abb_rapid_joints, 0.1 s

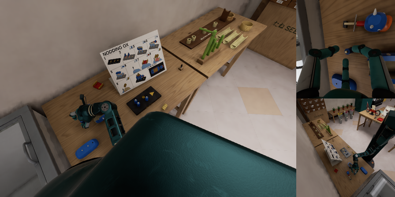R joints 40 11 92 71 -71 109, 533 -146 59, 54 27 -80, -71 -36 -60, 40, tips 0 -28 152, 25 14 152, -24 14 152. Torso joints 667. Base. Head -64 58. Camera 61 -62 747, 23 -47 -85, -90 -44 0
MoveAbsJ [40.0,11.2,92.3,71.1,-71.0,109.2], vmax, fine, tool0;
g_MoveTo 40.0;
Set_thumb [0.0,-28.2,152.3];
Set_index [24.6,14.2,152.3];
Set_middle [-24.4,14.1,152.1];
Set_torso [666.9];
Set_base [0.0,0.0,0.0];
Set_head [-63.8,58.1];

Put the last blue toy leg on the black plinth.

MoveAbsJ [38.8,11.6,89.2,71.6,-69.0,106.9], vmax, fine, tool0;
g_MoveTo 23.3;
Set_thumb [0.0,-18.1,152.3];
Set_index [16.0,9.2,152.3];
Set_middle [-15.8,9.0,152.1];
Set_base [-0.1,0.0,0.0];
